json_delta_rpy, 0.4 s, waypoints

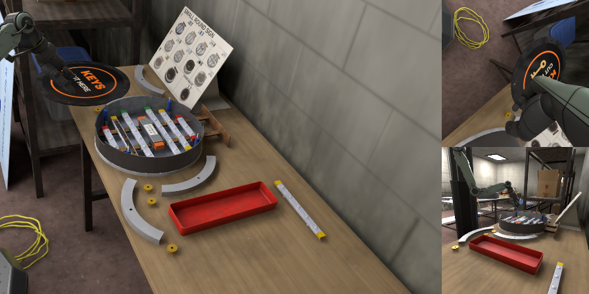R 272 494 92, 83 -13 -55, -33 68 -65, 14, tips 20 32 149, 21 77 150, 8 52 90, -13 48 80. Base. Camera 976 -714 908, -10 80 -59, 96 23 16

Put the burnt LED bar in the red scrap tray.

{"arm": {"position": {"x": 75.2, "y": -21.6, "z": 12.1}, "rotation": {"roll": 10.4, "pitch": 19.0, "yaw": -25.5}, "grip": 0.00, "thumb": {"thumb_x": 1.0, "thumb_y": 20.3, "thumb_z": -5.6}, "index": {"index_x": 3.0, "index_y": -19.9, "index_z": -6.6}, "middle": {"middle_x": 0.0, "middle_y": 0.3, "middle_z": -3.6}, "ring": {"ring_x": 0.0, "ring_y": 0.8, "ring_z": -2.6}}}
